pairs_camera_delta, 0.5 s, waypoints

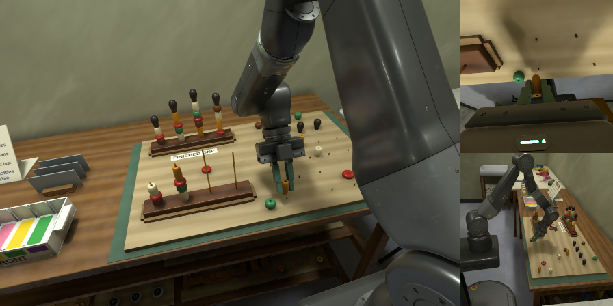R 140 86 633, 17 98 14, 98 -18 9, 19. Base. Camera 533, -9 -78 -61

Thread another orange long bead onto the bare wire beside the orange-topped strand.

position x=-85 y=-54 z=-48 grip=-4
